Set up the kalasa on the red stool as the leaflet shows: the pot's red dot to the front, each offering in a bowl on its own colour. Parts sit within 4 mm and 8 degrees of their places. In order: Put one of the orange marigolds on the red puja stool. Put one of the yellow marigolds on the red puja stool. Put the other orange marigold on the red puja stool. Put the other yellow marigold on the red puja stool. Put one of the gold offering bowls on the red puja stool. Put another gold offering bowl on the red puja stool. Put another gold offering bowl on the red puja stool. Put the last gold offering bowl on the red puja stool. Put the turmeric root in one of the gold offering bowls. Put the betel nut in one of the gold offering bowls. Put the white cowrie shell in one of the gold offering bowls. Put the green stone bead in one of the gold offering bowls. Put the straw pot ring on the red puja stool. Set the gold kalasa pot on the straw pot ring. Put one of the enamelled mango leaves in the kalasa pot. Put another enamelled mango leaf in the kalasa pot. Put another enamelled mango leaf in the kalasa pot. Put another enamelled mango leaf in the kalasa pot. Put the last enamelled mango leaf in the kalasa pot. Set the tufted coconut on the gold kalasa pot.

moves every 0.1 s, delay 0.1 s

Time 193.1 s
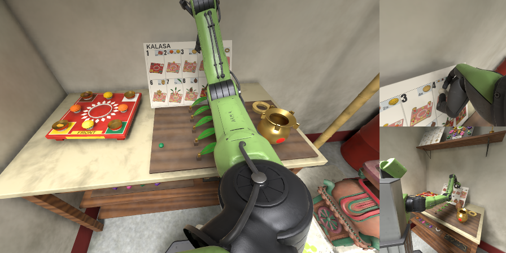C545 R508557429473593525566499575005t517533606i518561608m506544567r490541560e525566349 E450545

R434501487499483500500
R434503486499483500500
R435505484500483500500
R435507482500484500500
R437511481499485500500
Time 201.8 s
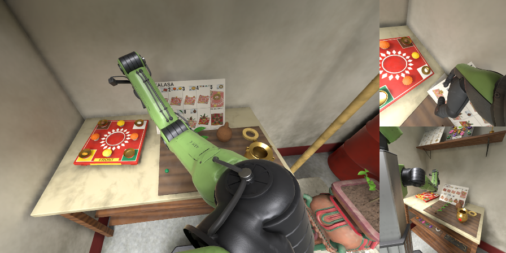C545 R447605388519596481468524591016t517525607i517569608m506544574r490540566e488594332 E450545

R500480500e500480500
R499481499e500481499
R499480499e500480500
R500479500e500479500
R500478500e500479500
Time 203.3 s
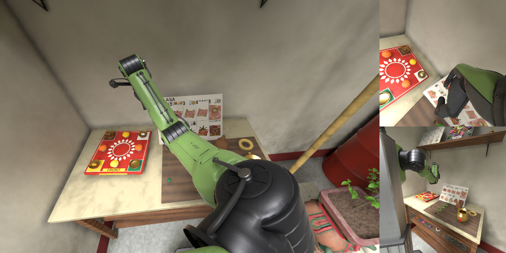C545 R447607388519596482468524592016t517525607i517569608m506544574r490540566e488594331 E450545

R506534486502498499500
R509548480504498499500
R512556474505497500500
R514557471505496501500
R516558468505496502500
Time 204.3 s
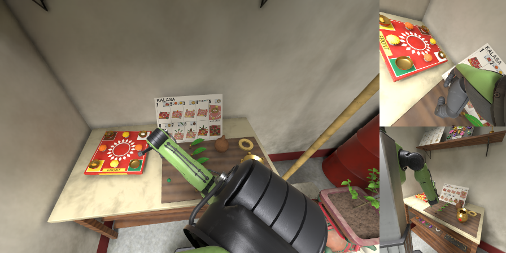C545 R462661359514599499455507589016t517525607i517569608m506544574r490540566e522631300 E450545

R524543457501496508500
R523537459500497507500
R516525469499498505500
R510516480499499504500
R504508491
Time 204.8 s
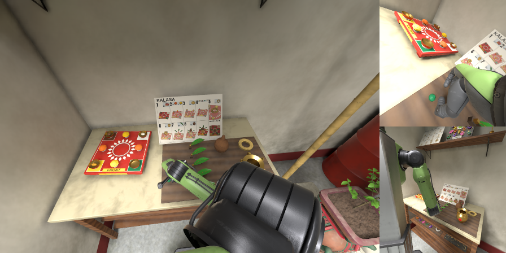C545 R473680340501600500449501586016t517525607i517569608m506544574r490540566e546634279 E450545

hold
hold
hold
hold
R498504500500499500500
R496509500500498500500
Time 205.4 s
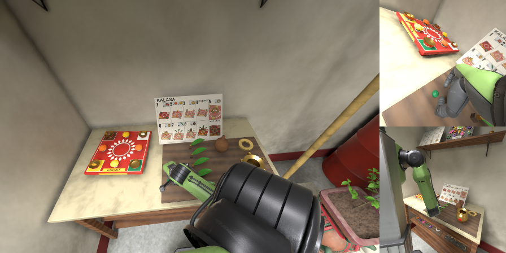C545 R474682338500600500449500586016t517525607i517569608m506544574r490540566e548634276 E450545

R495514500500497500500
R495517500500497500500t500503500i500497500
R497515499t500503499i500498499m500500499
R499510499t500503500i500497500m500500501
R500505500t500501499m499500500
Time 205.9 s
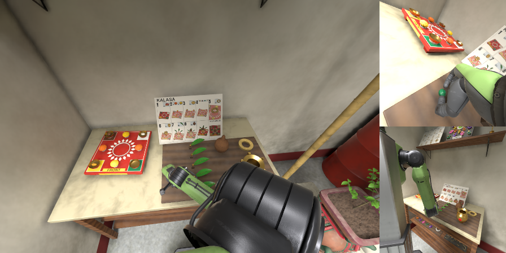C545 R472689338500600500446500584013t517527606i517567607m506544574r490540566e545635275 E450545

Rt500501500m500500501
Ri500498500m500500499
Rt500502500i500497500m501500500
Rt501504500i501495500
Ri501495500m500500501
Rt500503500i500495500
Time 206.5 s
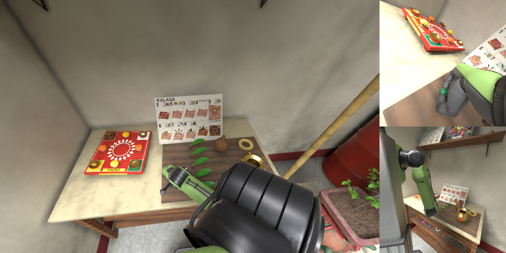C545 R472690338500600500446500584007t517531606i518562608m507543574r490540566e545635275 E450545

Rt500499500i500499499
Rt500501499i500497498m500500498r500500499
Rt500502499m500500497r500500497
Rt500504499i500496499m500500497
Ri501496499m500500497r500500497
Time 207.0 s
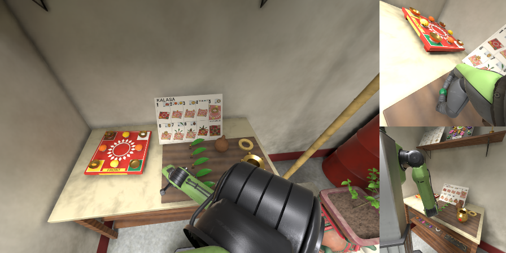C545 R472690338500600500446500584006t518531606i518561608m507543572r490540564e545635275 E450545

Rt500504498m500500497r500500497
Rm500500497
R500499500m500500497r500500497
R500492500
R498484501i500495498m500500497r500501498
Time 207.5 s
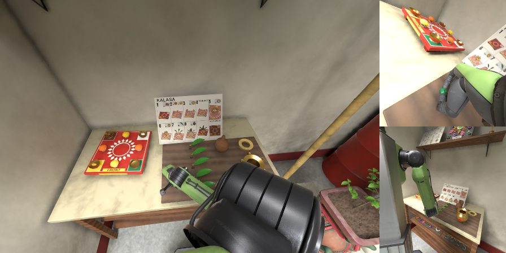C545 R472689338500600500446500584005t518532606i518561608m507544568r490540559e545635275 E450545

R486475506501500500500
R472469512
R457472519500498499500m500501499r500501499
R446477524499495499500
R441479525499494500500
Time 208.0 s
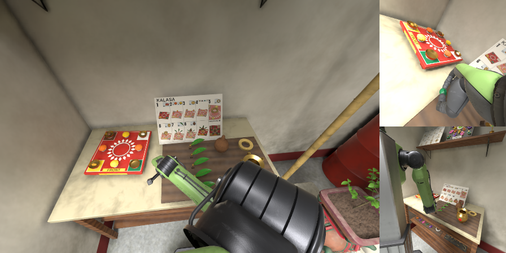C545 R457676345501600500444500583006t518532606i518561608m507544565r490542558e534637280 E450545

R441481524500493500500
R443487521500492501500
R448495517500493501500
R463503510500494501500
R480508504500496500500
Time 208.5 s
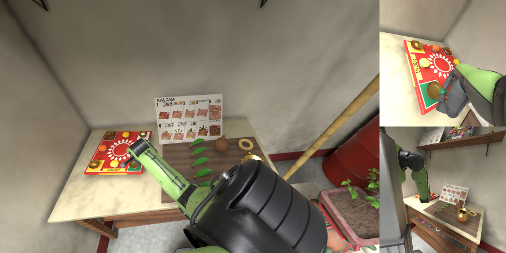C545 R427669356501600499433501575006t518532606i518561608m507544565r490542557e502632292 E450545

R493507501
hold
hold
hold
hold
R500505500
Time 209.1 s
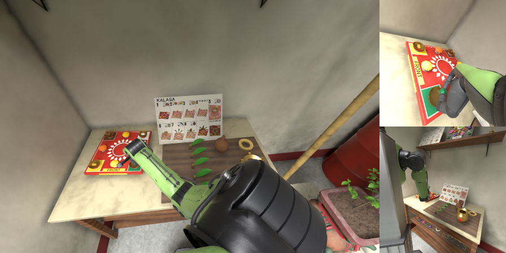C545 R424671357501600499432501573006t518532606i518561608m507544565r490542557e497630294 E450545

R500510501
R500513501
R500515500501500501500
R500513500
R500508500
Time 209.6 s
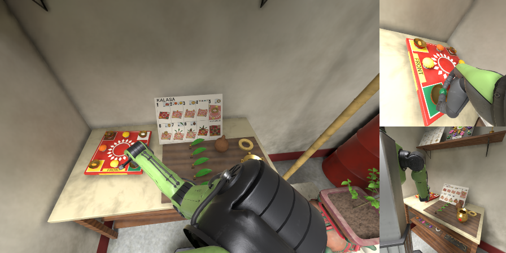C545 R424677357500600500432500573006t518532606i518561608m507544565r490542557e498630293 E450545

hold
R500501500
hold
hold
Rt500501500i501497499
Rt500499500i500499500
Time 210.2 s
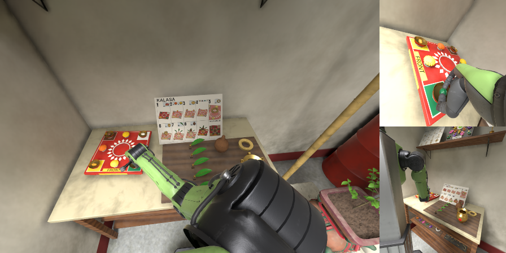C545 R424679357499600500432500573006t518532606i518561608m507544565r490542557e498630293 E450545

Rt500498500i500502500
Rt500497501i499503500
Ri500504500
Rt500498500
Ri500502500
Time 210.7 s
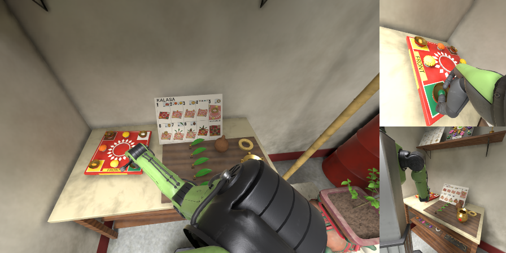C545 R424679357500600500432500573009t518530607i518563608m507544565r490542557e498630293 E450545

Rt500498499
Rt500498500i499502501
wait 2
R500493500
R500485500
R499479500t500501500m500499503r500499503
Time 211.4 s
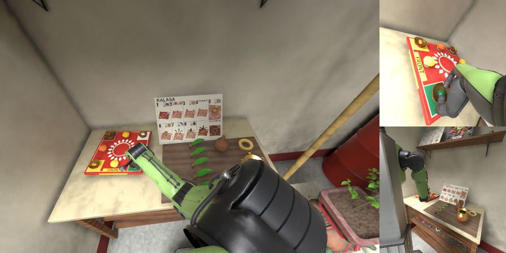C545 R424677357500600500432500573013t518527606i517566609m507544565r490542557e498630293 E450545

R500479500i500500499m500499506r500499505
R500487500i500499499m500500506r500499506
Rt500501500m500500506r500499505
Rr500499504
Rm500500503
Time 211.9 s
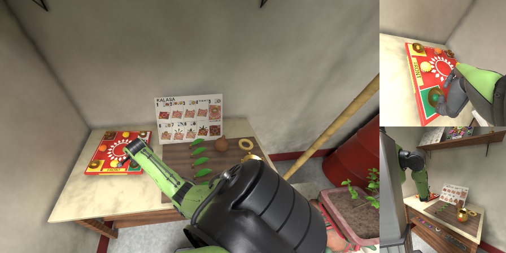C545 R424670357500600500432500573011t518529606i517565608m507544572r490540564e498630294 E450545

Rr500500501
R500499500t500498504i500503505m499500505
Rt500487514i499515515m499505523
Rt500474518i500530517m498528544
Rt500468513i506534510m499552544
Rt498472504i507524502m498553527
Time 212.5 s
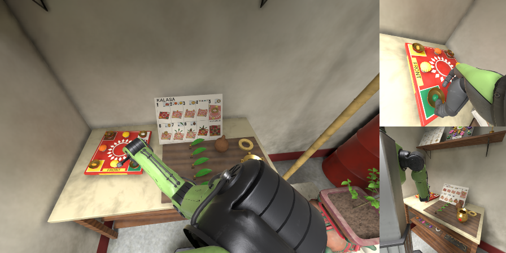C545 R424670357500600500432500573033t518517620i516581623m505549599r490540566e498630294 E450545

Rt497483499m503534507
Ri502503499m502517500
hold
hold
R504497505500501499500i501501500
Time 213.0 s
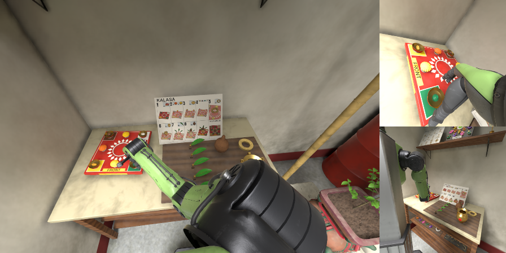C545 R424670357500600500432500573096t515488623i523604625m506605625r490540566e498630294 E450545

R510492512499504497500
R521487521498508496500
R531484529498512494500
R539483536497516493500
R544483539497519493500
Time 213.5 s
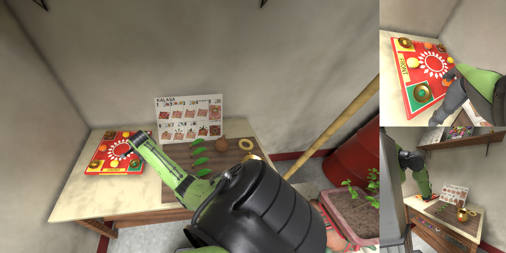C545 R433665365506600498441505580096t515488623i524605625m506606625r490540566e501628301 E450545

R548485539497522493500
R551487538497525494500
R552488537497527495500
R553489536498529496500
R553489534500530498500
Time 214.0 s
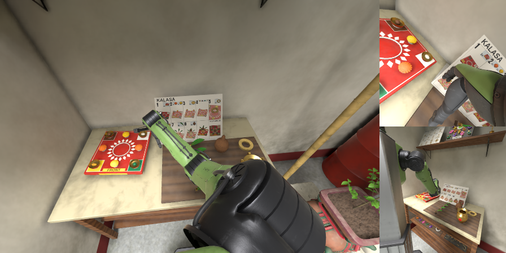C545 R459657386513598486482516597096t515488623i524605625m506606625r490540566e509620317 E450545

R554489532501531498500
R554489530502531499500
R553489528504531500500
R548490524505528501500
R542491520505525501500
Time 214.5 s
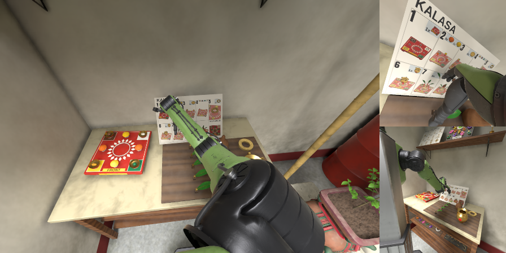C545 R487652403505598483540514591096t515488623i524605625m506606625r490540566e518610329 E450545

R530493513504518501500
R519495507503511500500
R510497503
hold
R500500499500500500500
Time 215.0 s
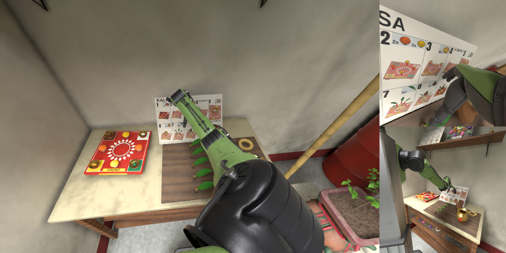C545 R501649410500599488565509576096t515488623i524605625m506606625r490540566e523605333 E450545

hold
hold
B500500490
B500500473
R502500500 B500500455
B500500444
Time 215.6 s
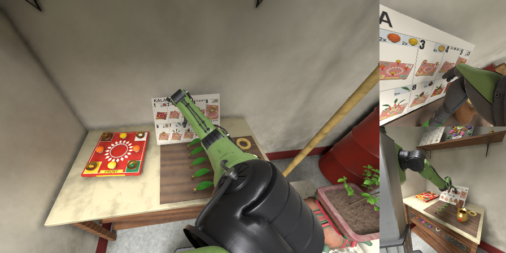C545 R502649410500599488565509576096t515488623i524605625m506606625r490540566e524605333 E450545

B500500441
B500500446
B500500457
B500500473
hold
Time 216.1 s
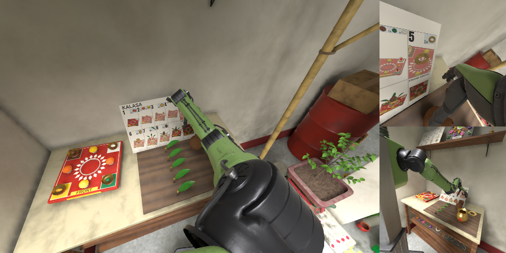C545 R501649410500599488565509576096t515488623i524605625m506606625r490540566e523605333 E450545

R498500499
hold
hold
hold
hold
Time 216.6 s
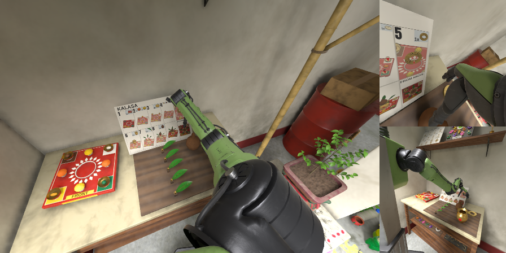C545 R501649410500599488565509576096t515488623i524605625m506606625r490540566e523605332 E450545

R506505503501502500500
R515511506501504499500
R532518507502509498500
R547524507503513497500
R555530502503513496500
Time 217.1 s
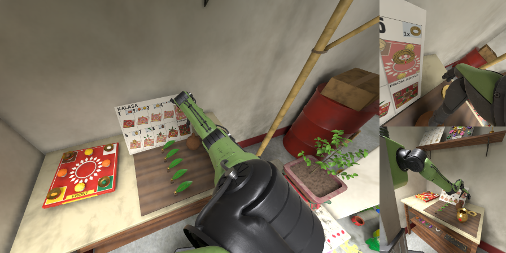C545 R509653412500599490570507571096t515488623i524605625m506606625r490540566e525605333 E450545

R556534497503512495500
R551538495504512497500
R544538495505513499500
R531529495505510500500
R519518497504505501500
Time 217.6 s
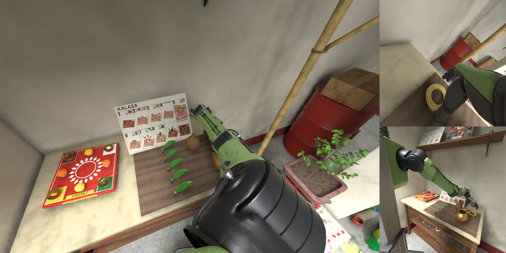C545 R537673412504600495586499552096t515488623i524605625m506606625r490540566e533606331 E450545

R509508499502502500500
hold
hold
hold
hold
hold
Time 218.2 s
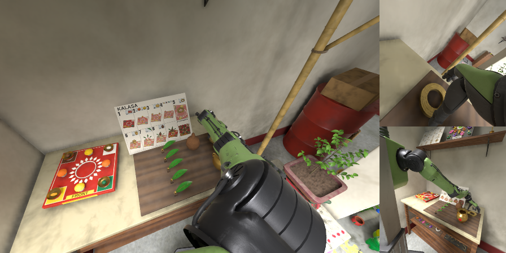C545 R542678411503600499588498548096t515488623i524605625m506606625r490540566e534607330 E450545

hold
R500499500
hold
hold
R500500500
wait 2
R500504500501499501500
R501508500501498501500
R501513500501497501500
R500515500501495502500t500508501i500494501m500496500
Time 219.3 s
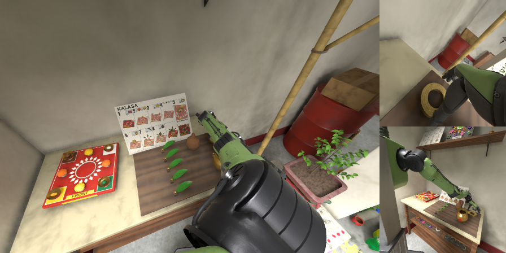C545 R542679412502600500587498549096t515488623i524605625m506606625r490540566e534607330 E450545

R500514500500495501500t500509501i500493501m500495500
R500509500500497501500t500508501i500494500m500495500
R500504500t500506500i500496500m500495500
Rt500506500i500495500m500495500
Rt500500501i500499500m500495500
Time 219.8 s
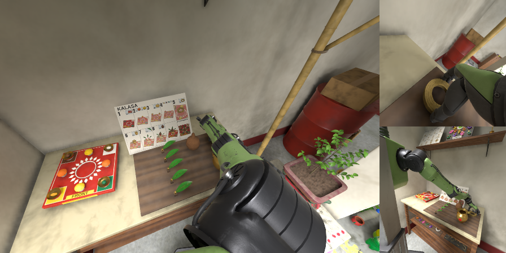C545 R542685412500600500584500554087t515497624i524598625m506600625r490540566e533607330 E450545

Rt500503500m500499500
Rt500509501i499497501m500499500
Rt500514501i499495501m500497501r500500497
Rt500515501i499492501m500494500
Rt501513501m500493500r500500497
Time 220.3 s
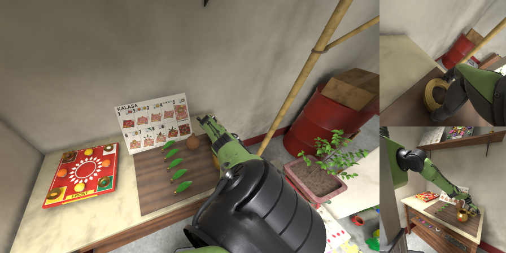C545 R542685412500600500584500554084t515499624i524598625m506598625r490540565e533607330 E450545

R500499500r500500497
R499495500500500499500
R498488500500500498500r500500497
R493477502500500497500
R485467504500499497500r500501497
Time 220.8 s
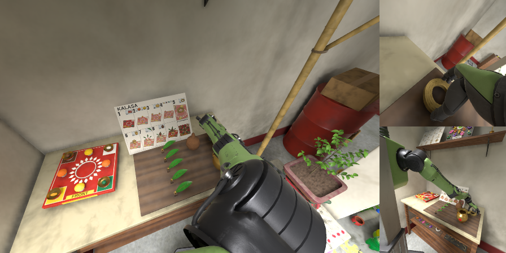C545 R542683411502600500584499554083t515499624i524597625m506597625r490540560e534608329 E450545

R470461506500495499500
R456459507499491501500
R449460505499487501500t500513500r500501498
R446462503499483502500
R444466499499479501500
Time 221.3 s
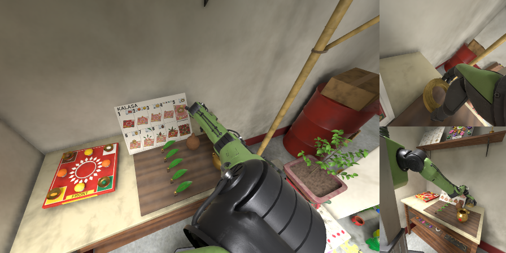C545 R524662414503600500576497564083t515499624i524597625m506597625r490541557e534607330 E450545

R443469496499477501500i500493501r500502499
R444474492499478501500
R449478490499480501500
R462485491499485501500
R477491495500491500500
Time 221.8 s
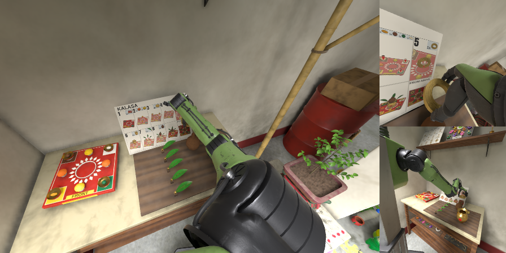C545 R495646411502600500545500589083t515499624i524597625m506597625r490544555e526609329 E450545

R489496498500495500500
hold
hold
hold
hold
B500500507
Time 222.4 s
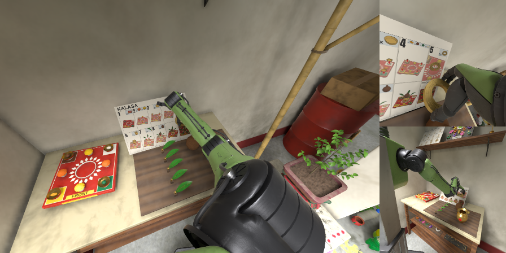C545 R488644410502600499537500593083t515499624i524597625m506597625r490544555e524610329 E450545

B500500519
R498500499 B500500534
B500500547
R498499499500500500500 B500500557
B500500564
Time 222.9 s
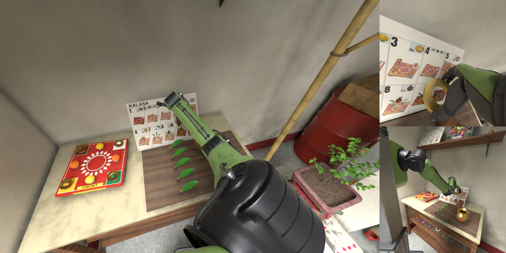C545 R488644410501600499537500593083t515499624i524597625m506597625r490544555e523610329 E450545

B500500570
R500500500 B500500573
R499500500 B500500573
B500500570
B500500564
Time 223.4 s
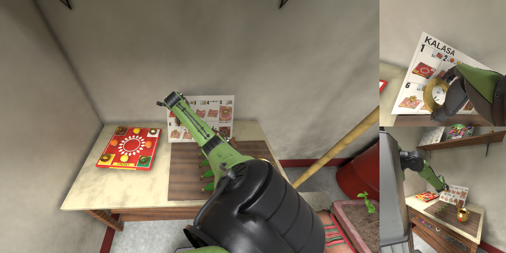C545 R488644410501600499537500593083t515499624i524597625m506597625r490544555e524610329 E450545

B500500556
B500500546
R501500500 B500500535
R501500500 B500500521
R501500500
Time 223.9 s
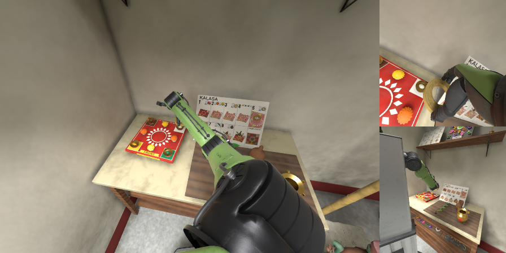C545 R488644410501600499537500593083t515499624i524597625m506597625r490544555e524610329 E450545

R502500500
hold
hold
hold
R499500500
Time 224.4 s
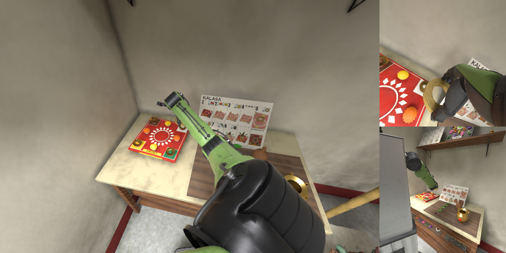C545 R488644410501600500537500593083t515499624i524597625m506597625r490544555e524610329 E450545

R494504501500496500500
R486509503500492500500
R474518505500485500500
R462526507500479500500
R453533505500477501500
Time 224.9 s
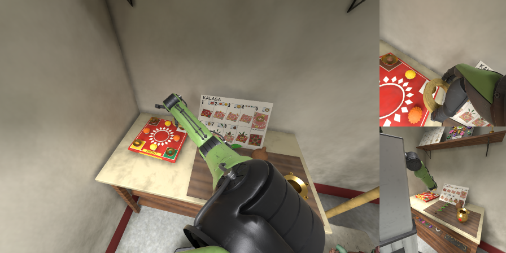C545 R482648411501600499524500597083t515499624i524597625m506597625r490544555e520610328 E450545

R450535502501477501500
R453535497501479501500
R458531494501482501500
R470523494501488501500
R483515495500493500500
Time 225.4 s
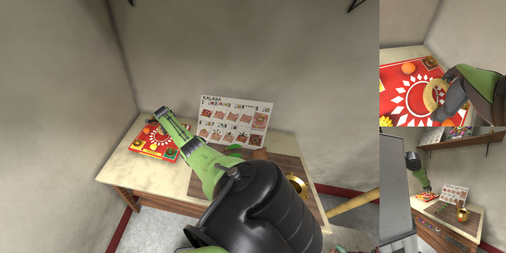C545 R458667412501600500485500599083t515499624i524597625m506597625r490544555e502609326 E450545

R492508497
hold
hold
hold
R500500499
hold
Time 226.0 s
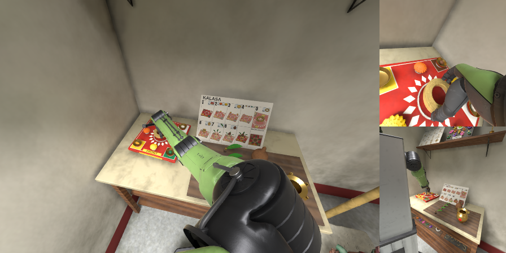C545 R453671410501600500478500598083t515499624i524597625m506597625r490544555e498607326 E450545

hold
hold
R500503501501499500500
R500507501
R500512500500499500500
R500515500500499500500
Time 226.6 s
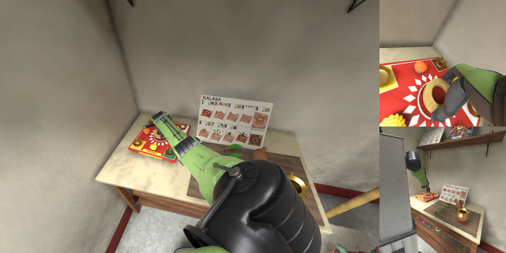C545 R453672411501600500477500597083t515499624i524597625m506597625r490544555e498607326 E450545

R499512500500499501500
R499508500
hold
hold
hold
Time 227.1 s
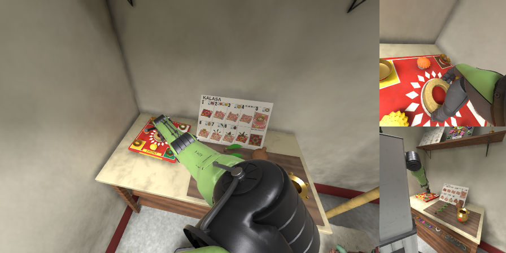C545 R453678411500600500476500597083t515499624i524597625m506597625r490544555e495605327 E450545

R501500500
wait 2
Rt500507501i499496501m501497500
Rt500499500i500499500m500499500
Rt500498500i500501500m500502500
Rt500498500i500503500m500503500
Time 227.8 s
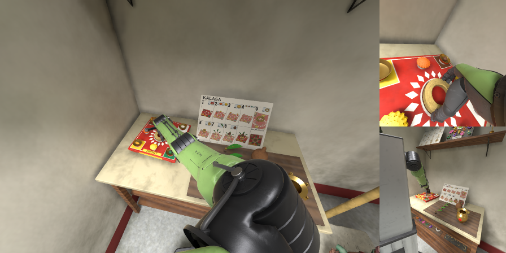C545 R453678411500600500476500597084t515498624i524597625m506598625r490544555e496605327 E450545

Rt500497500i500504500m500505500
Rt500492500i500506500m500507500r500499503
Ri500503500m500504500r500497506
Rt500497500m500501500r500497507
Rr500498506
